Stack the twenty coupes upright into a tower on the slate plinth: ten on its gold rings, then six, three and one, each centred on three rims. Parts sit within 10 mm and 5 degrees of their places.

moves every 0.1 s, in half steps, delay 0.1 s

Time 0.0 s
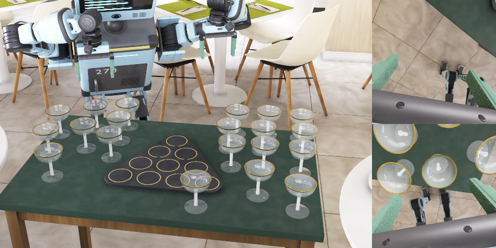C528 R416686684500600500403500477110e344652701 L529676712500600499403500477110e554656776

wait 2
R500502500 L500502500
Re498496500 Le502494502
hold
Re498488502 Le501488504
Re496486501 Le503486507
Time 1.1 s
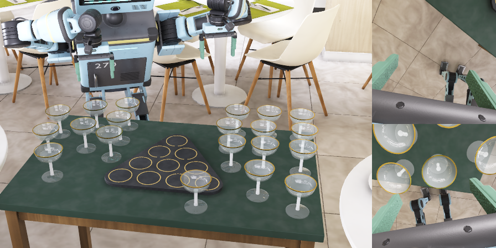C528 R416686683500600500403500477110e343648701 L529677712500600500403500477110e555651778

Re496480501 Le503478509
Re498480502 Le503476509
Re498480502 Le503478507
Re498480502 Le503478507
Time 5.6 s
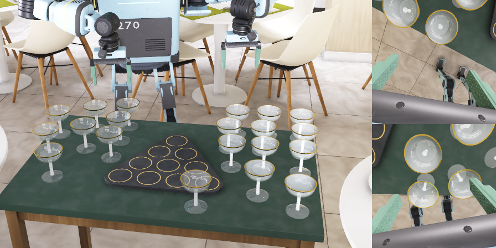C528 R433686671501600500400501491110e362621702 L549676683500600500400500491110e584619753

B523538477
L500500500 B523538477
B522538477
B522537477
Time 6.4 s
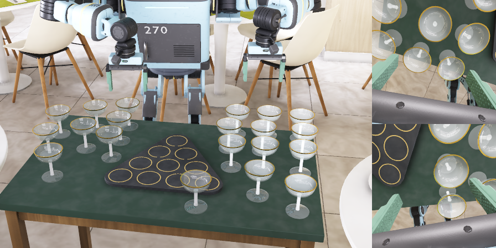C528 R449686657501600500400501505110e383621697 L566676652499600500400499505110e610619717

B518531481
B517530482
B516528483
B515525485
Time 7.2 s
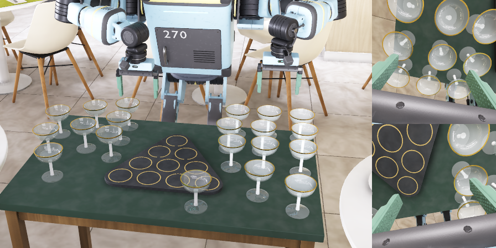C528 R459686645501600500401501514110e397621691 L574676630499600500401499515110e625619688

B505509494
B504506497
hold
hold
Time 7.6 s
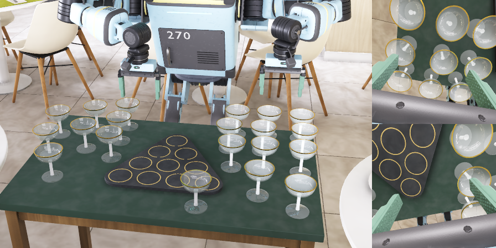C528 R460686643501600500401501516110e400621690 L576676626499600500401499516110e628619683

hold
hold
hold
hold
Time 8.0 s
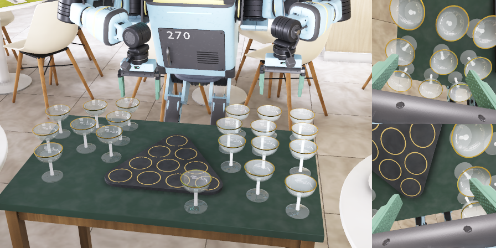C528 R460686643501600500401501516110e400621690 L575676626499600500401499516110e628619683

R492512523500502500496 L480516511500504500496
R481524549 L460534521500510500500
R472532568500504500500 L442546528500516498500
R468538578500508500500 L431554532500518500500
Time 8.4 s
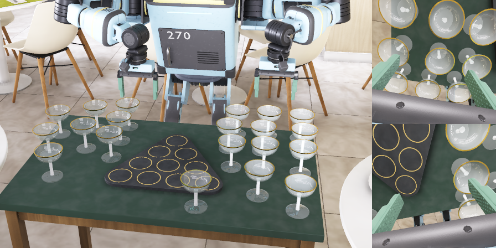C528 R457689650501600500401501517106e396622692 L570681629500600500402500521106e627620682

R466542585500508500500 L426562538500520500500e471512470
R466544589500506500500 L424564539500520500500e463510467
R465544591500506502500e453514546 L422562539500520500500
R466544589500508500500e459516548 L424562537500520500500
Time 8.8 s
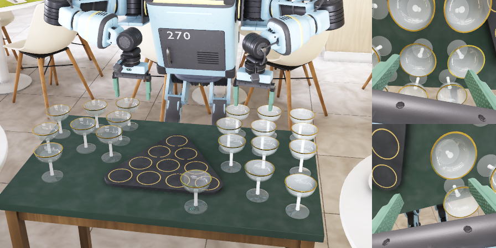C528 R450699670500600500403500523106e384626702 L553695638500600500407500536106e620623675

R469540580500508500500 L433554533500522500500
R474534568502506500500 L442548530500520500500
R481524549502504500500 L460534521500514500500
R488514530500504500500 L476520512500510500500
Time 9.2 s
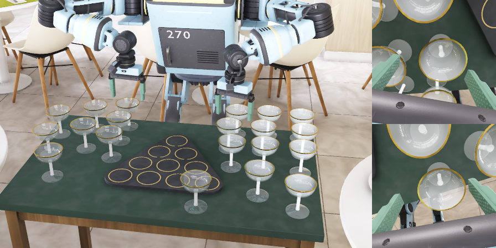C528 R444706686500600500404500528106e376630712 L539706645500600500413500550106e610627667

R496506513 L489510504
hold
hold
L500498500
R500500500
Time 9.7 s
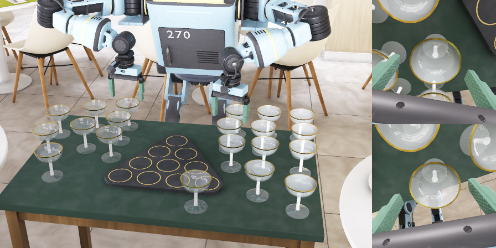C528 R443708689500600500404500529106e374631715 L537708646500600500415500552106e607628666

hold
L500508500
L500524502
L497538504
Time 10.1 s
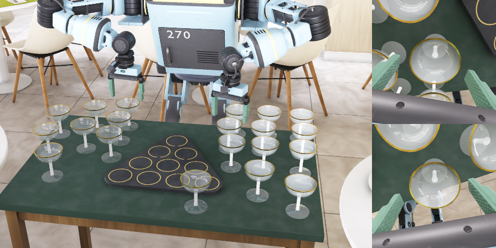C528 R443708689500600500404500529106e374631715 L537709646500600500415500552106e607629665

L498542502
L500534502
L500522500
L500512500
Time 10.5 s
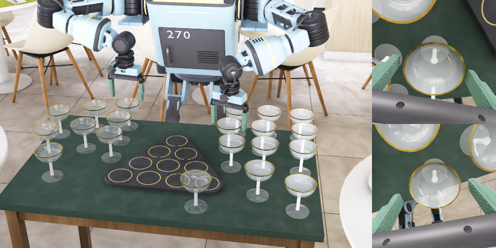C528 R443708689500600500404500529106e374631715 L536716647500600500415500552106e605633665

hold
hold
L500500500500502500479
hold
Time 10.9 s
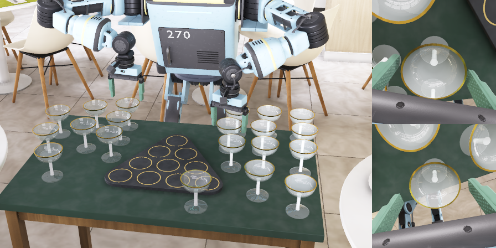C528 R443708689500600500404500529106e374631715 L536718647500600500415500552106e605634665

hold
hold
hold
hold
L500482500
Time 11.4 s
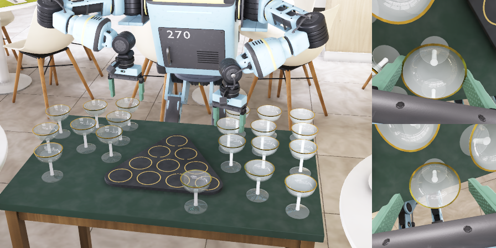C528 R443708689500600500404500529106e374631715 L536718647500600500415500553089e605634665

L496466499500498500500
L475462491500494502500
L452470485500492500500e459482480
L434478474500488500500e434488472
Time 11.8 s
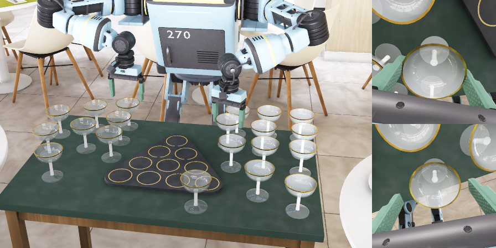C528 R443708689500600500404500529106e374631715 L534713646500600500414500551089e605632664

L421482466500484500500e424496472
L410486456498482502500e413500474
L408494449498484500500e403508476
Re503494496 L406496445500484500500e399510484
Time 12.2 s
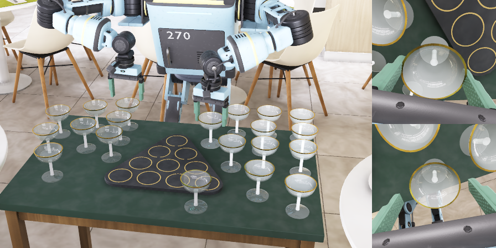C528 R443707689500600500404500529106e374631715 L518709638500600500409500541089e588630658

L409498443500484502500
L413498442498482502500
L418502445498482502500
L426502448498484502500
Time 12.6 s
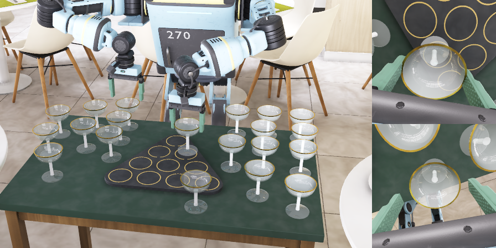C528 R443708689500600500404500529106e374631714 L495709624500600500404500527089e560635656

L439502455498484500500
L459502468500488500500
L475500481500492500500
L490500490
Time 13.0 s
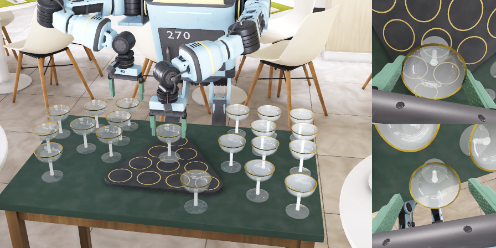C528 R443708689500600500404500529106e374631714 L484709617500600501402500518089e546638659

hold
L502500498
hold
R500502500
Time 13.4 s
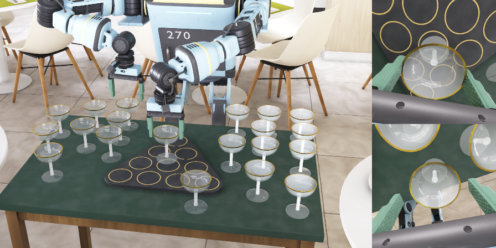C528 R443708689500600500404500529106e374631714 L483709615500600500401500516089e544639660

R500516502 L500510498
R499532504 L503520496
R500540502 L503526496
R500538500 L503524496
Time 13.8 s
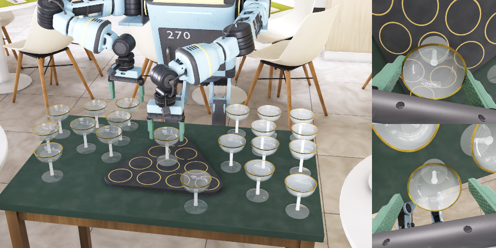C528 R443712690500600500404500529106e374634714 L483712615500600500401500516089e543641660

R500528502500500502500 L500516498
R500518502 L500508500
hold
hold
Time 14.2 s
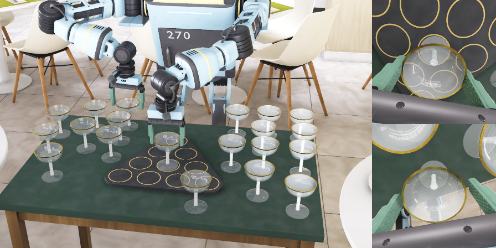C528 R443718690499600500404499529106e375636713 L483715614500600500401500516089e543643660

hold
R500500500500500500479 L500502500500500500511
hold
hold
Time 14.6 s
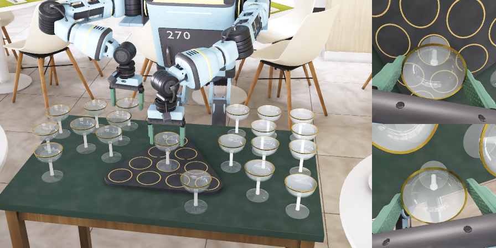C528 R443718690499600500404499529094e375636713 L483716614500600500401500516097e543643660

hold
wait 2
R500482500 L500474500e503478496
R504466499 L504452503
R519462495500498500500 L517450517500504500500
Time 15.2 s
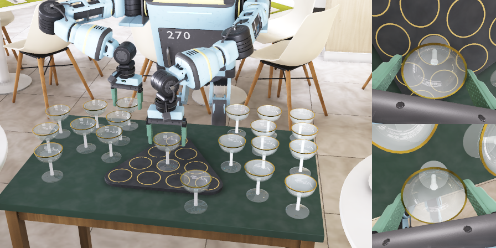C528 R443716690499600500404499529090e375636713 L483714614500600500401500516100e543641660

R534466492 L532464534500508500506
R546470480500496500500e532480457 L550472548500512500500
R552478469e542482449 L564480560500516498500
R554484459500496498500e546490449 L573490568502518498500
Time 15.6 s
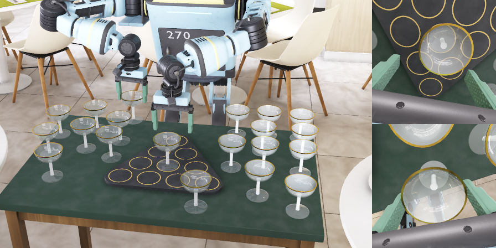C528 R449709687500600500404499527090e379632707 L490705621500600500402500522106e556633657

R552488450500496498500e547494452 L578496573502518500500e599476502
R547492441500496500500 L580498573500516500500e596478507
R544496435500496500500 L580502575500516498500e591486512
R539500428500496500500 L580508575502518498500e586490517
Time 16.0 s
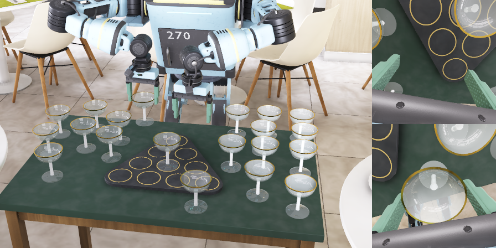C528 R460707677500600501403500524090e390630696 L506703637500600499406500534106e578628657

R534502425498496500500 L580508573502518500500
R530504424498494500500 L580510573502516500500
R528508426 L580512575502516498500
R523504427500496500500 L579510571500518498500
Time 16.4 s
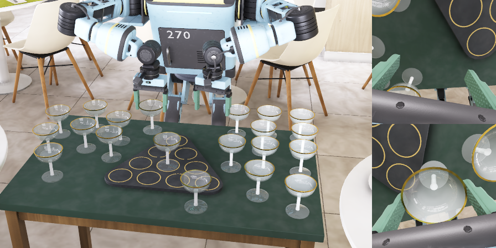C528 R468707660500600500402500521090e400631688 L524704653499600500411500546106e597627661

R520504433500496500500 L575512568500518498500e573498535
R516506442498496500500 L566510563502516500500
R512506453498496500500 L556508553502516500500
R508500465498496500500 L540506536500512498500
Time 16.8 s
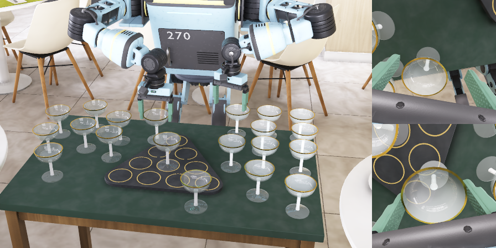C528 R473709645500600501402499518090e409634683 L540707668499600500418500558106e613627669

R505502481 L524506523500508498500
R502500490 L510502510
hold
L500500500
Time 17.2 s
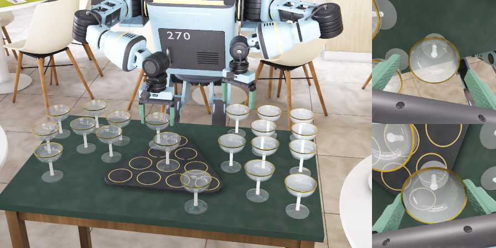C528 R474709640500600500401500516090e413635682 L546708674500600500423500563106e619629673

L500500500
R500502500 L500502500
R501510494 L500516500
R502520488 L500532500
R502524488 L500540500
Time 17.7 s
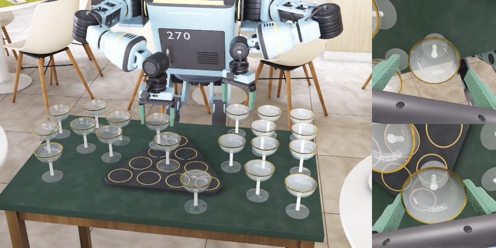C528 R474711639500600500401500516090e414636681 L546710674500600500422500563106e619631673

R501524492 L500540500
R503516496 L500528500
R502508500 L500516500
hold
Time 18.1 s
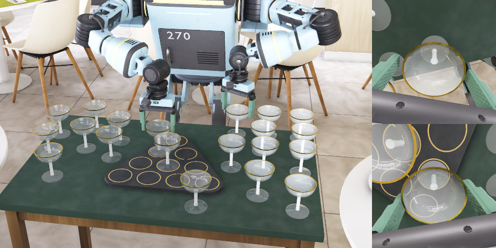C528 R475715637500600500401500516090e415639681 L546717674500600500422500563106e618634672

L500502500
hold
R500502500500500500510 L500500500500500500479
hold
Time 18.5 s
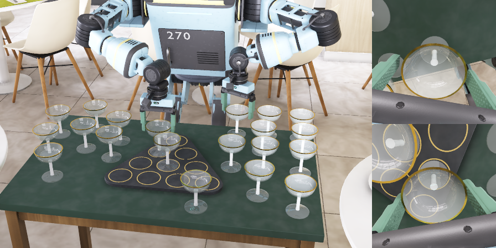C528 R475715638500600500401500516091e415639681 L546718674500600500422500563106e618634672

hold
hold
hold
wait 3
R500476500e500480500 L500482500e500484500
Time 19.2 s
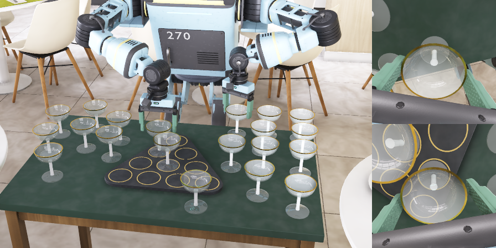C528 R475715638500600500401500516100e415639681 L546718674500600500422500563091e618635672

R497452504 L498466500500502500500e500474502
R481446515500504500500 L486464489500506500500
R462458532500510500505 L470472476500510500500
R439472546500516500500 L456478462500514500500
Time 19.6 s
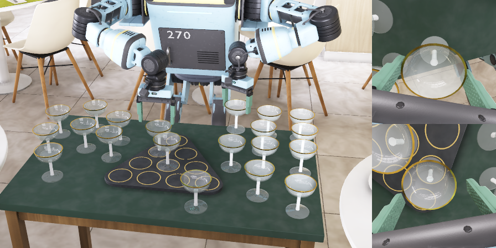C528 R472706640499600499402500518102e413633682 L544712673500600500424500565091e617631672

R425482556502518500500 L447484454500518500500
R418490562502520500500 L440490449500520500500
R413496564500520500500 L435492444500518500500e431492467
R411502565500520500500 L431494441500518500500e428494469
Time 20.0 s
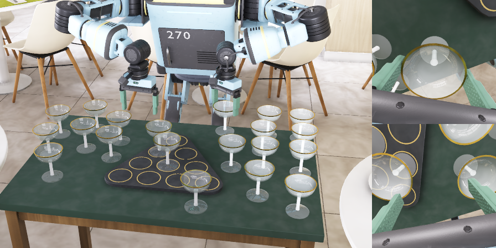C528 R456703653499600500405500532105e396629691 L532709662500600500434500575091e606629665

R413506566502518500500 L428496438500520500500e428502471
R413510566502518500500e429502579 L430500439500520500500e429506475
R413508564500520500500e434500586 L432498439500520502500e430504481
R413510564500520500500e438506595 L435500444500520502500
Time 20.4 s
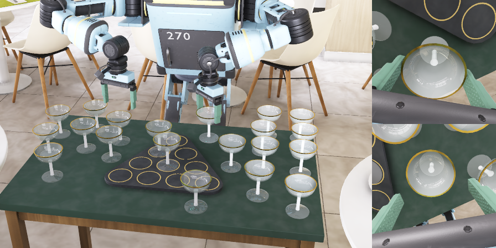C528 R437704667500600499411500546105e378629708 L517708648501600500446500584091e590629659

R413514566502520500500e446514598 L440504449500518500500
R420514561502520500500e454510595 L447504456498518500500
R430512552502518500500 L458502464498518502500
R449506538500514500500 L472500475500514502500
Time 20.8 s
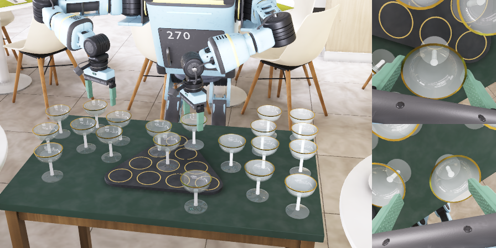C528 R417707682500600500420500560105e364632734 L503710637500600500460500592091e574632656

R469504523500510500500 L482500485500510500500
R486504512 L493502493
hold
hold
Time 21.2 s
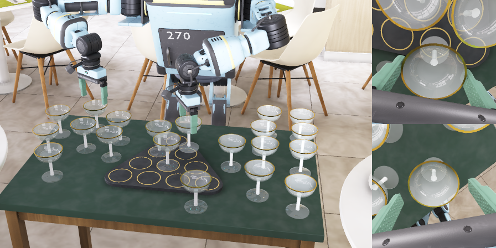C528 R413707685500600500423500563105e363633740 L501710634500600500464500593091e571632656

hold
L494508499
L486518498498500500500
L486524498
L492522497
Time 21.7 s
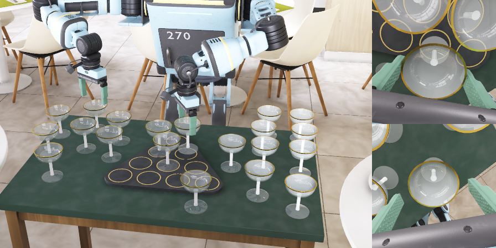C528 R413707685500600500423500563105e363633740 L499712634500600500464500593091e569634656

L496516497500500502500
L498508498500500502510
L500502500500500500509
hold
